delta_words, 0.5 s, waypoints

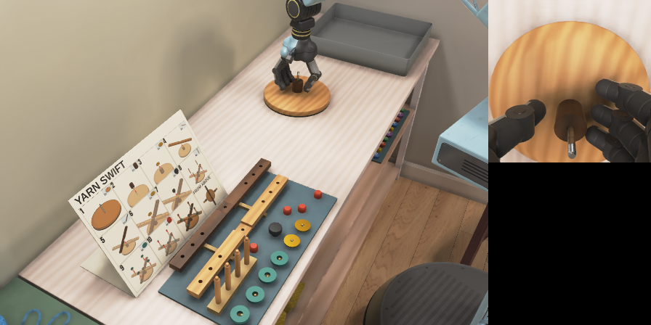R 173 935 1495, -2 100 0, -87 -1 49, 50, tips 0 -39 176, 30 37 178, 0 34 178, -30 31 177. Base. Camera 1006, 0 65 76, 100 1 0

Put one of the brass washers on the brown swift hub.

R left 2 up 59 away 1 tipaway 0 open 2t500500500i500500500m500503500r500506501 B500500500
